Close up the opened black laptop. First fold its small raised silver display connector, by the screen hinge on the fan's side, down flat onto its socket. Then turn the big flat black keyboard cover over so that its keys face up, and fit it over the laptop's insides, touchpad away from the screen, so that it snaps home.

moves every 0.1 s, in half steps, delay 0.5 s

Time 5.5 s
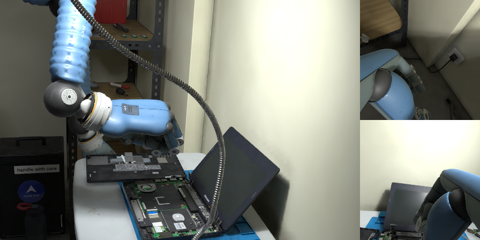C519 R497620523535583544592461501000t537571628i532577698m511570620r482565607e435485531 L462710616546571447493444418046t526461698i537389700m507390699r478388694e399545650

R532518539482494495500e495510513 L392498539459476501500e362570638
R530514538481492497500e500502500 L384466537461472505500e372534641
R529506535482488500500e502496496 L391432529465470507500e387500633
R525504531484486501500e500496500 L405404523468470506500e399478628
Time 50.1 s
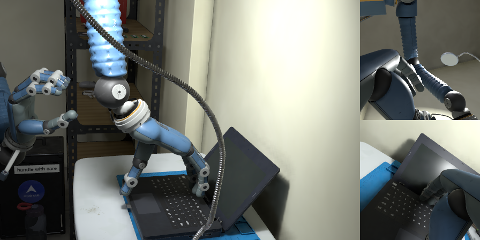C519 R499646520502600500596498529154t526470690i537659700m507660700r478661694e438476516 L428596534591468472537591516053t526465698i537386699m507385699r478385694e332609649

Rm500504500
hold
hold
hold
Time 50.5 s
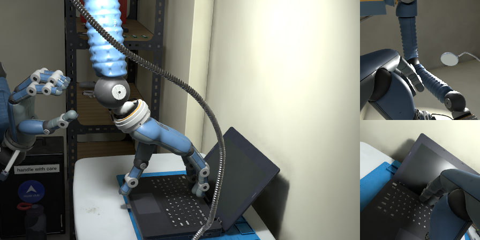C519 R499646520502600500596498529154t527471689i537651701m507656700r478661694e438476516 L428596534591468472537591516053t526465698i537386699m507385699r478385694e332609649

Ri500494501m500497500
Rt500510504i500485503m500492501
Rt501524508i500477503m500488500
Rt500492495i500507499m500504500
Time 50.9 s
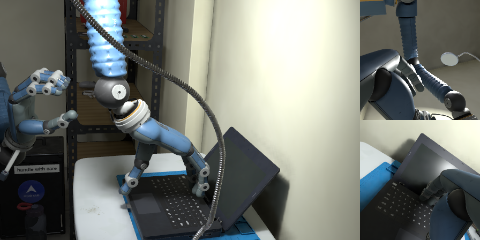C519 R499646520502600500596498529154t527469688i537659700m507659700r478661694e438476516 L428596534591468472537591516053t526465698i537386699m507385699r478385694e332609649

Rt500490496i500515497
Rt499487495
hold
hold
Rt500501501
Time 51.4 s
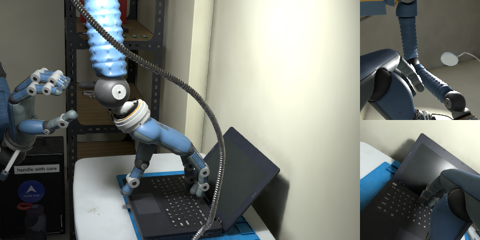C519 R499646520502600500596498529137t527483693i537641703m507650700r478661694e438476516 L428596534591468472537591516053t526465698i537386699m507385699r478385694e332609649

Rt500501501i500495501m500498500
Rt501508503i500486503m500493500
Rt501521507i500478503m500489500
Rt501524507i500481502m500490500
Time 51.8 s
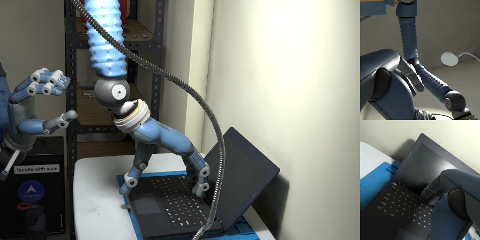C519 R499646520502600500596498529154t527469688i537659700m507660700r478661694e438476516 L428596534591468472537591516053t526465698i537386699m507385699r478385694e332609649

Rt500485492i500514498m500507500
Rt499481493i500521497m500510500
Rt499483495
Rt500501502
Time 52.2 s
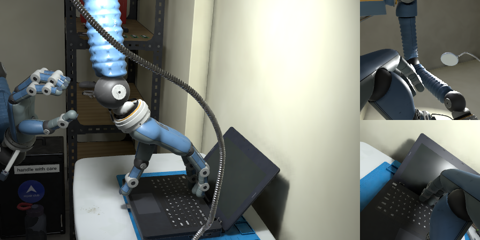C519 R499646520502600500596498529154t527471689i537654701m507657700r478661694e438476516 L428596534591468472537591516053t526465698i537386699m507385699r478385694e332609649

hold
Rt500501501
Rt500499499
Rt500498499
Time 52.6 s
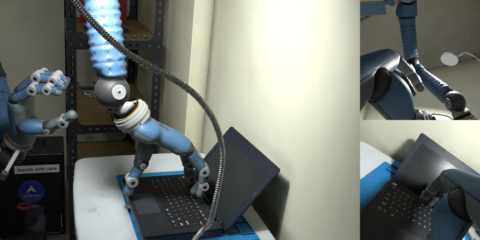C519 R499646520502600500596498529154t527472689i537655701m507657700r478661694e438476516 L428596534591468472537591516053t526465698i537386699m507385699r478385694e332609649

Rt500499499
Rt500498500i500498501m500499500
R497500501t500487492i500504500m500504500r500503500
R497508501t500496497
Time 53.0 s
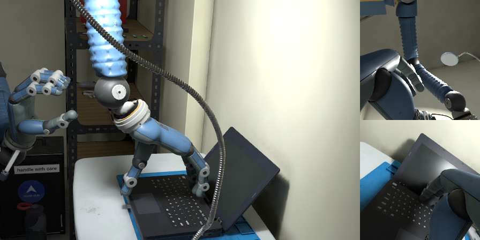C519 R499646520502600500596498529154t527471690i537659700m507659700r478661694e438476516 L428596534591468472537591516053t526465698i537386699m507385699r478385694e332609649

R497514501t500503500
R499516502t500508504
R497514501
R497514501
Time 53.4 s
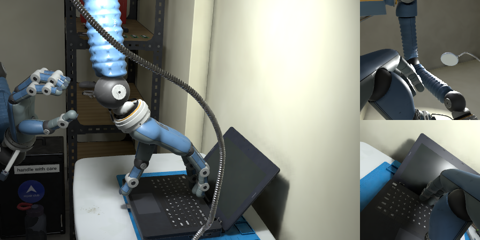C519 R499646520502600500596498529154t527469689i537659700m507659700r478661694e438477516 L428596534591468472537591516053t526465698i537386699m507385699r478385694e332609649

R496514500t500499500
R495520502t500498499i500493502m500496500
R495522502t500512504i500485504m500492501
R495526502t501526508i499477505m500488502
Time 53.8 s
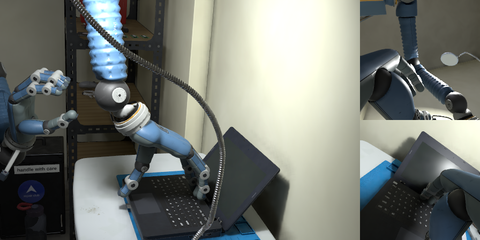C519 R499648520502600500596498529154t527469688i537663700m507663700r478663694e439479516 L428596534591468472537591516053t526465698i537386699m507385699r478385694e332609649

R491526500t500525507m500490502
R489528499
Ri500490501
hold
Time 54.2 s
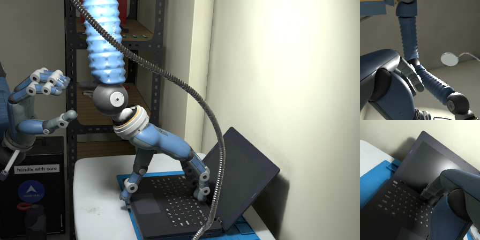C519 R500649520505600501596495529154t527468688i537662700m507662699r478663694e439481517 L428596534590468472537591516053t526465698i537386699m507385699r478385694e332609649

hold
R484518496t500512504
R484506496
R486492497
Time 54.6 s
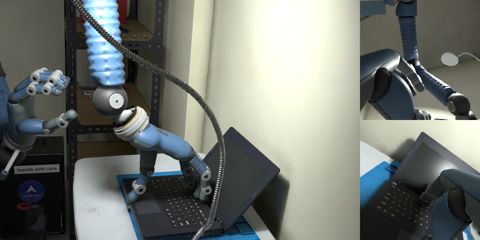C519 R501649520506600501596494529143t526483692i536647704m507656700r478663694e439482517 L428596534590468472537591516053t526465698i537386699m507385699r478385694e332609649

R485476499i500497500m500501500r500507499
R482454500499500502500t500506502
R478428500502500496500e484444505
R462402496503500490500t500502498e475426510
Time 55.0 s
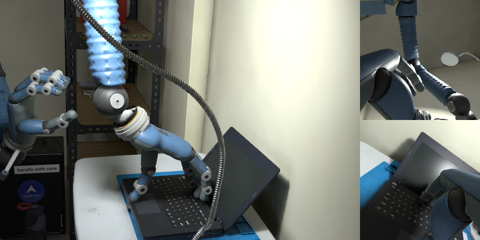C519 R501649520506600501596494529139t526487693i536648703m507656700r478663694e439481516 L428596534590468472537591516053t526465698i537386699m507385699r478385694e332609649

R443388493505498487500t500474493i501518496m500506499r500493501e468416510
R424386490505498487500t500481498i501525494m500514498r500501500e463412506
R437418492t500487500e472436502
R462456496501500498500t500500501e487466495
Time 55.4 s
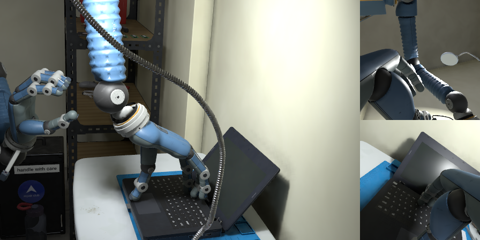C519 R499647520504600501596496529126t527497698i536643704m507655700r478669693e439478516 L429596534591468472537591516053t526465698i537386699m507385699r478385694e332610649

Rm500502500
R497498501
hold
hold
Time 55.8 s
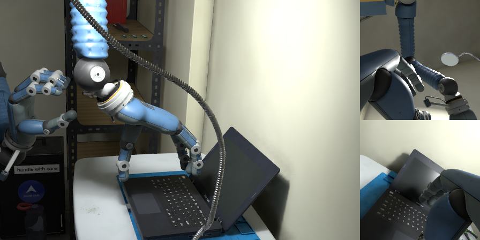C519 R492629519512599503595487529154t526481694i537660700m507662699r478666693e433464519 L428596534590468472537591516053t526465698i537386699m507385699r478385694e332609649

hold
R497496501
hold
hold
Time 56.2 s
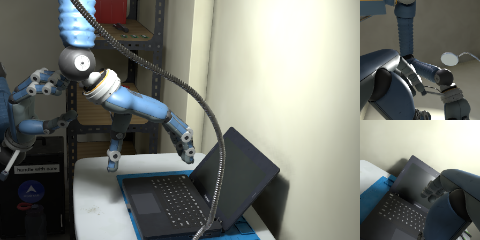C519 R488625518514599503595486529154t526481695i537669698m507670698r478671693e431459519 L428596534591468472537591516053t526465698i537386699m507385699r478385694e332609649

hold
hold
R490476502501500498500
R482458500500500496500
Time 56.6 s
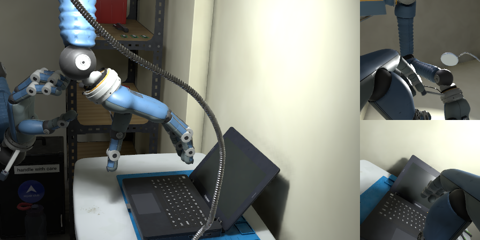C519 R487624518513599503595487529154t526481695i537669698m507670698r478671693e431459519 L428596534591468472537591516053t526465698i537386699m507385699r478385694e332609649

R466450496501500494500
R454460494502500492500 L497496501
R460478495
hold
hold
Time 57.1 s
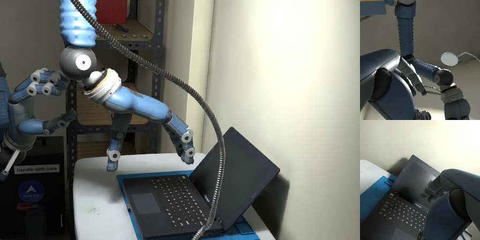C519 R487623518513599504595486529154t526481695i537669698m507670698r478671693e430457519 L428596534591468472537591516053t526465698i537386699m507385699r478385694e332609649

hold
hold
hold
hold
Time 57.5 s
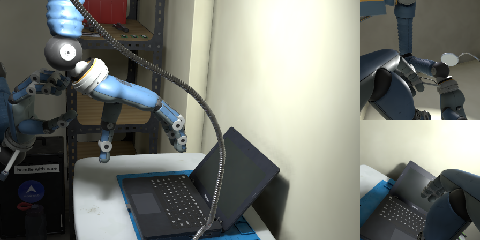C519 R481617517518598504594482528154t526481695i537669697m507670698r478671693e428454520 L428596534590468472537591516053t526465698i537386699m507385699r478385694e332609649

hold
hold
R496498503
hold
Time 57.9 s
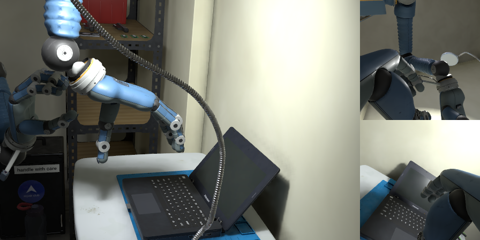C519 R481617517517598505594482528154t526481695i537669697m507670698r478671693e428454519 L428596534591468472537591516053t526465698i537386699m507385699r478385694e332609649

hold
R497496501
hold
hold
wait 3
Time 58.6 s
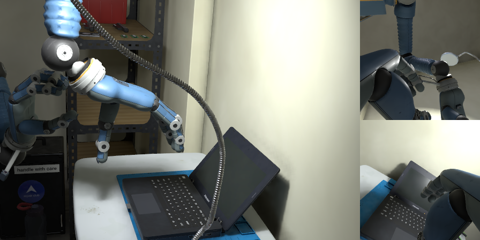C519 R481617517517598505594482528154t526481695i537669697m507670698r478671693e428454520 L428596534591468472537591516053t526465698i537386699m507385699r478385694e332609649

hold
hold
hold
hold
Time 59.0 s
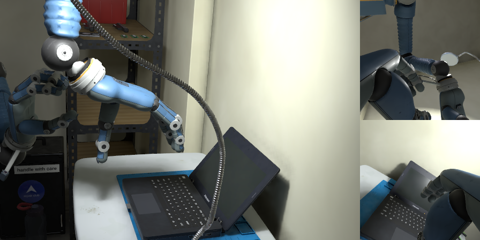C519 R481617517517598505594482529154t526481695i537669697m507670698r478671693e428454519 L428596534591468472537591516053t526465698i537386699m507385699r478385694e332609649

hold
hold
hold
hold
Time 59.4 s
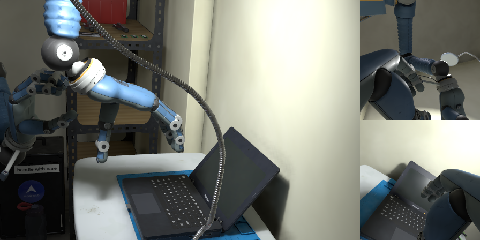C519 R481617517517598505594482529154t526481695i537669697m507670698r478671693e428454519 L428596534591468472537591516053t526465698i537386699m507385699r478385694e332609649

done
